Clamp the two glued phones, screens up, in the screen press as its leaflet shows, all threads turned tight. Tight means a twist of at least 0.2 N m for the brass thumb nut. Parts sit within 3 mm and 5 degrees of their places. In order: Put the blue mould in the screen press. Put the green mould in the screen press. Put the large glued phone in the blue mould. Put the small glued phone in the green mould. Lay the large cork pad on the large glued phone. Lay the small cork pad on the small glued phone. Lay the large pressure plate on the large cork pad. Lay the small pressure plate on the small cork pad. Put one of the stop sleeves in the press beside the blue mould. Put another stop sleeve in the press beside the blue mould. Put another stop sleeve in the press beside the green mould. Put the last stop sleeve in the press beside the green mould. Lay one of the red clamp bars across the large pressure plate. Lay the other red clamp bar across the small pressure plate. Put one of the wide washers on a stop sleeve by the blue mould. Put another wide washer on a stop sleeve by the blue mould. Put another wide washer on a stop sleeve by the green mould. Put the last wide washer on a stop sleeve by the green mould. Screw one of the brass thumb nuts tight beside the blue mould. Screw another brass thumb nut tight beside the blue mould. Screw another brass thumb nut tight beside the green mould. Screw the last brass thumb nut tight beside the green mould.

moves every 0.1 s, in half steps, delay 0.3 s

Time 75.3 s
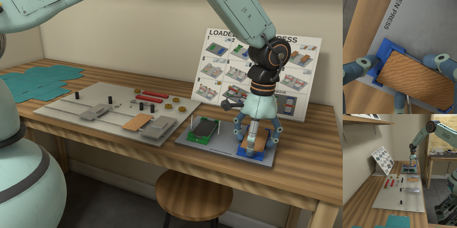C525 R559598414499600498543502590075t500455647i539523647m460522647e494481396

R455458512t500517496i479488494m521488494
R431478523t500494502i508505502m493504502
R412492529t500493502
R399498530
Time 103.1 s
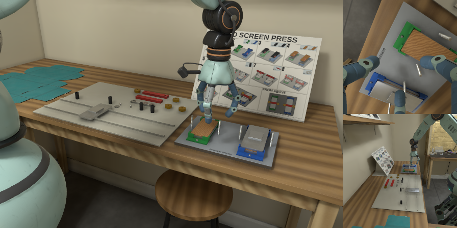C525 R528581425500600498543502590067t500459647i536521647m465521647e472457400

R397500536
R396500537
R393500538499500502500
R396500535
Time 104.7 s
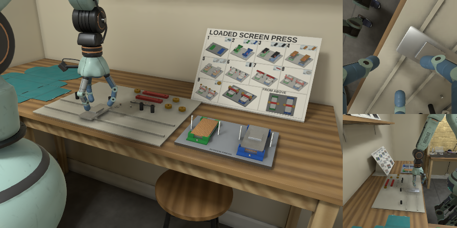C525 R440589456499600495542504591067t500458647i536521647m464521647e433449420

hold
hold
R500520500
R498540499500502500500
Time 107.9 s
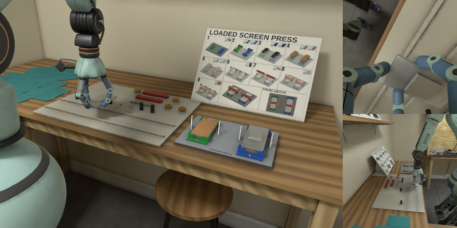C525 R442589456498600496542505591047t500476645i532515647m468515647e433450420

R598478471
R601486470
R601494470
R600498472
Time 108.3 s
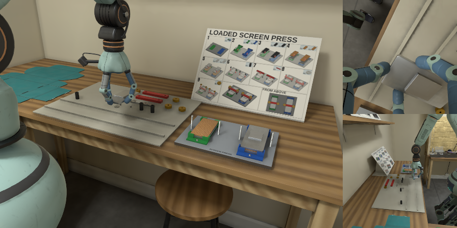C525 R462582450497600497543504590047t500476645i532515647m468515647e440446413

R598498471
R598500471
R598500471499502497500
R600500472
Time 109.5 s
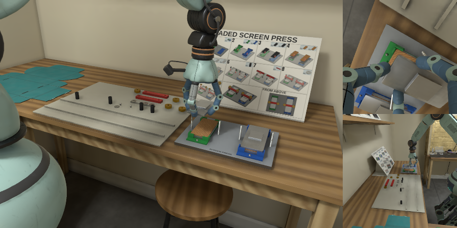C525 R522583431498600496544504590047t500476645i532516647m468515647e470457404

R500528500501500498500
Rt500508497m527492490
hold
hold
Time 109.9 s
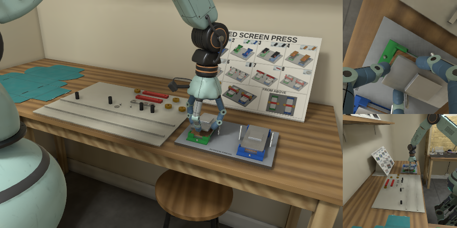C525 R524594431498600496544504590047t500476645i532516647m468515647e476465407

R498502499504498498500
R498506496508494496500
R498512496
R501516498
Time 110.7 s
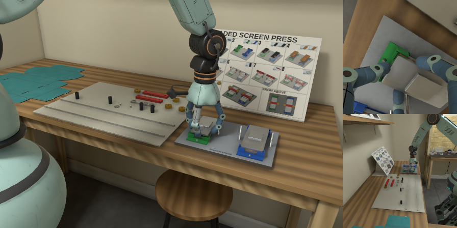C525 R524598430500600500541500591048t500476645i532516647m468515647e477466406

R500500500t500504499i486496496m514496496
Rt500499500i499500500m501500500
Rt500498500i502501500m498501500
Rt500496500i503502500m497502500
Rt500486501i507505500m493505500
Rt500485501i507506499m493506499
Ri503504500m498504500
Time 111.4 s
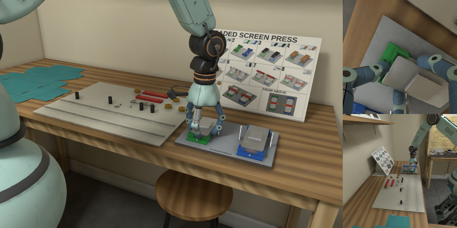C525 R524598430500600500542500591052t500474645i534517647m466516647e478466406

Ri498500500m502501500
R500486500i496499500
R500458500
R499436502500492500500t500511501i491495500m510495500
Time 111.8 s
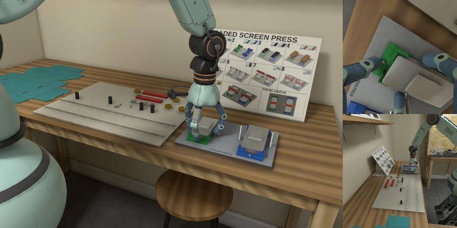C525 R524598430500600500542500591071t500460646i540522647m461522647e478466406

R494426505500480500500i489494500m511494500
R482434519500464500500t500511501i489494500m511494500
R464460541500448500500t500513500i489494500m511493500
R448482561500440500500t500512500i489494500m511494500
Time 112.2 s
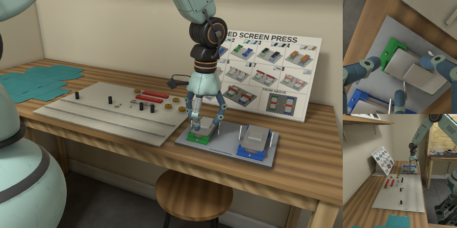C525 R524588431501600500538500593060t500464647i534519647m467519647e474461405

R436494575499438502500t500507500i494496500m506497500
R428500582499436502500t500504499i495497499m505497499
R425504584500436500500t500504498i496498498m505497498
R428510579500440500500t500501500i497498500m502498500
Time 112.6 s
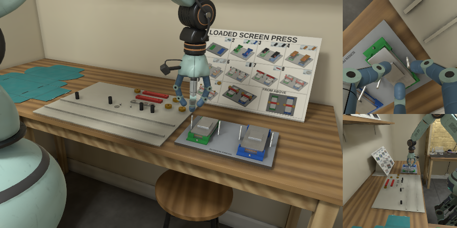C525 R516580440501600500500500600030t500479647i521512647m480512647e467455405

R430520580500438500500m501499500
R436532575500438500500
R442540567502438501500
R451540553502440501500
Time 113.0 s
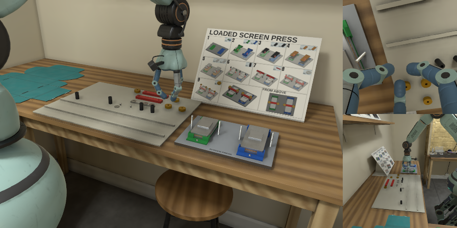C525 R500582458500600500454501589022t500482646i517510646m484509646e459456414

R463534540500440500500
R476524527500450500500
R489512512502476501500
hold
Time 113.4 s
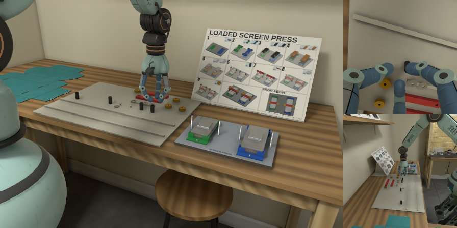C525 R488590472500600500419500559022t500481647i516509647m484509647e456462423

R501500498
hold
hold
R500514500
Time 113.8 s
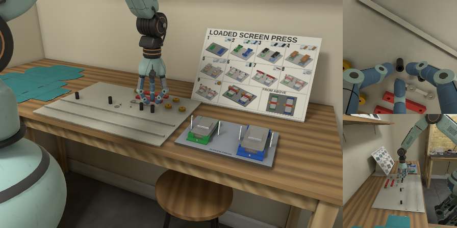C525 R486592474500600500410500544022t500481647i516509647m484509647e455464426

R499526502
R499528502
R500522500
hold
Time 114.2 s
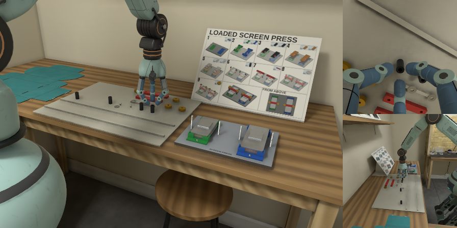C525 R486594474500600500411500545022t500481647i516509647m484509647e455465427

R500504500
hold
Rt500506500i495497500m505498500
hold
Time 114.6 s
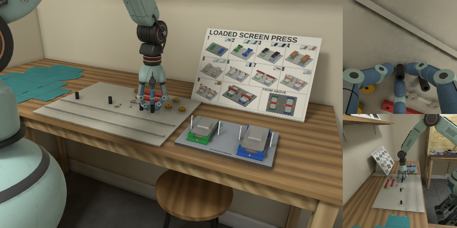C525 R486598474500600500411500545022t500481647i516509647m484509647e456468428

Rt500506500i495497500m505498500
Rt500506500i495497500m505497500
Rt500506500i495497500m505497500
Rt500503498i496498497m504497497
Rt500506496i491495495m508495495
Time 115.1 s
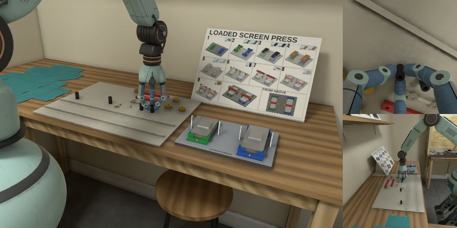C525 R486598474500600500411500545013t500486647i512507647m487508647e456468429

Rt500507495i490495493m509494493
R500490500t500507496i491495495m508495495
R500474500t500506497
R500462500i492496496
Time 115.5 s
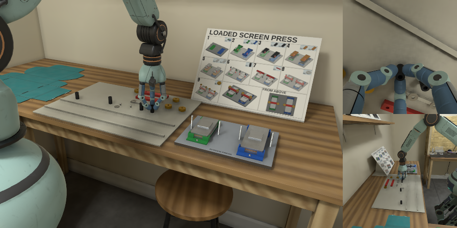C525 R486598474500600500411500545010t500488647i511506647m489507647e456468429

R500454500
R500458500
hold
R500496500
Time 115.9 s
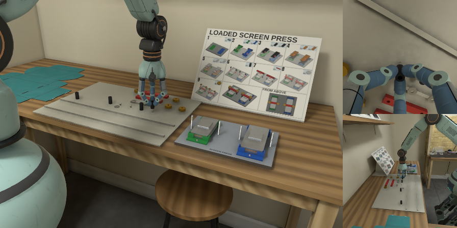C525 R486593474500600500411500545009t500488646i510506647m488507646e455465427

hold
hold
R523484484
R549468468500498500500
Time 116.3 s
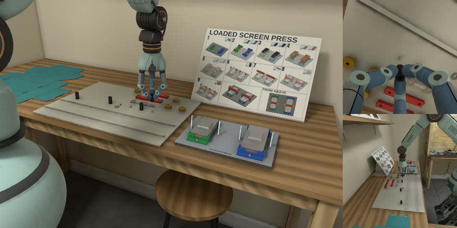C525 R486588474500600500411500545009t500488646i511506647m489507646e454462425

R570462456
R583464448
R590472444
R592484445
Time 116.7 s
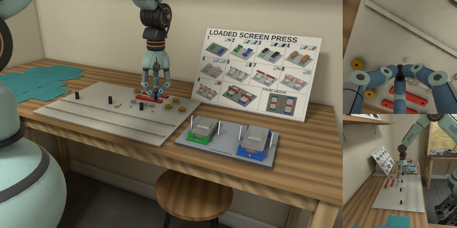C525 R491584471500600500410500544009t500488646i511506647m489507646e455460422

R593494443
R594498441
R593500440
R594500441501498498500
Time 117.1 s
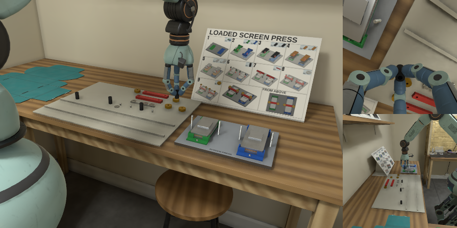C525 R509579459499600500410499544009t500488646i511506647m489507646e463459414

R592500442
R593500440
R592502442
R592500442
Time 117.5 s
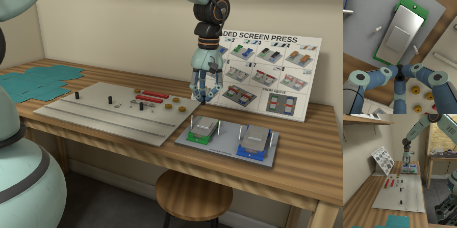C525 R529578446499600501410499544009t500488646i511506647m489507646e473462408

R592500442
R592500442500498500500
R585502447i491497495m509496495
R574502454
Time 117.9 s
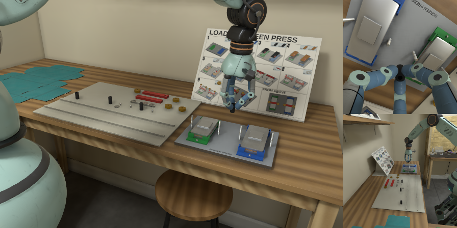C525 R549578433499600501410499543009t500488646i511506647m489507646e483469402

R556510466
R539516476
R518514488
hold
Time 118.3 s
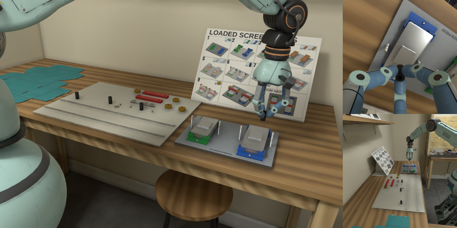C525 R568578422498600501409498542009t500488646i510506646m489507646e494480396

hold
hold
hold
R503504502
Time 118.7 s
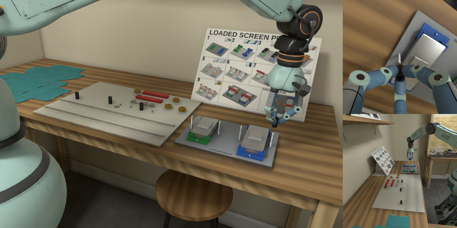C525 R573581418499600501409498542009t500488646i510506646m489507646e497485394

R504508505501500498500
R502516504
R502522501
R500532500
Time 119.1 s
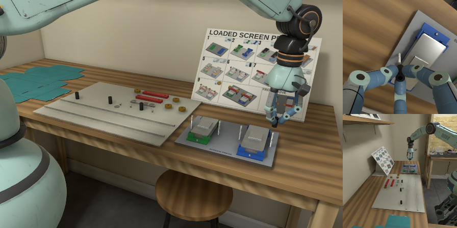C525 R573581418499600501409499542009t500488646i510506646m489507646e497485394

R500538500
R500542500
R500540500
R498536499
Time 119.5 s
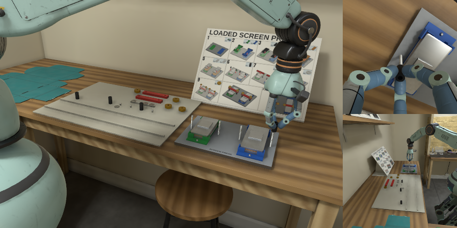C525 R574586419500600502409499542009t500488646i510506646m489507646e498488395

R500526500
R500514500
R500504500
hold
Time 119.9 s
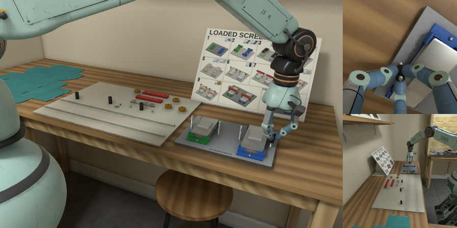C525 R573594419500600502409499542009t500488646i510506646m489507646e500492395

hold
Rt500503499i496498498m504498498
Rt500499500i499500500m501500500
Rt500498500i502501500m498501500
Rt500496500i503502500m497502500
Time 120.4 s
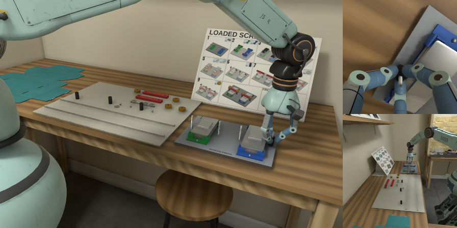C525 R573596419500600502409499542009t500488646i510506646m489507646e500494396

hold
Ri502501500m498501500
Rt500498500
hold
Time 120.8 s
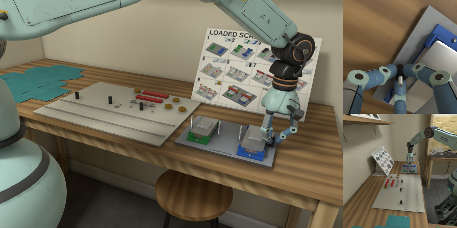C525 R573596419500600502409499542013t500486647i512507647m487508647e500494396

R500486500
R500460500
R496440502500504500500t500498500i502501500m499501500
R491432506499508502500
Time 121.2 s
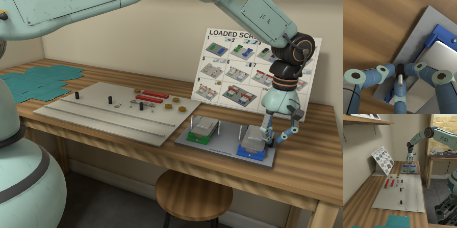C525 R573596419500600502409499542018t500483647i514508647m485509646e500494396

R474444516499514502500
R451466529500518500500m499500500
R430486541500522500500
R417496552500522500500
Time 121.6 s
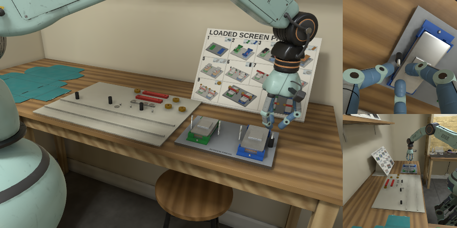C525 R572583420500600501411499546021t500481647i515509647m484510646e497487395

R411500555499522502500
R409500554499522502500
R408498555499522502500
R411498555500522500500
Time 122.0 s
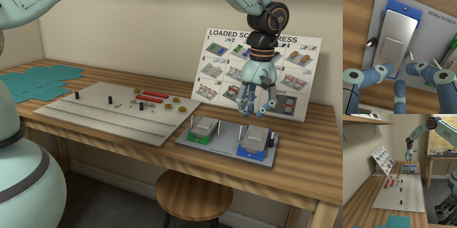C525 R557580429501600501420500560022t500481647i516509647m484510646e489475400

R410500556502522501500
R411500555501522503500
R411500555499522502500
R409500554499522502500
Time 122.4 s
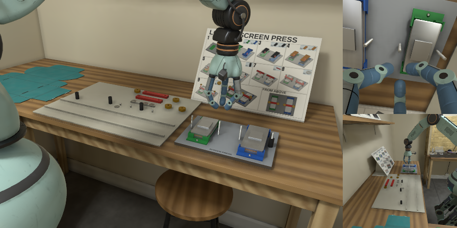C525 R537580441501600501431500572022t500481647i516509647m484510646e478466406

R410500552502522501500
R409502554502522501500
R411506555499520502500
R412514553499522502500
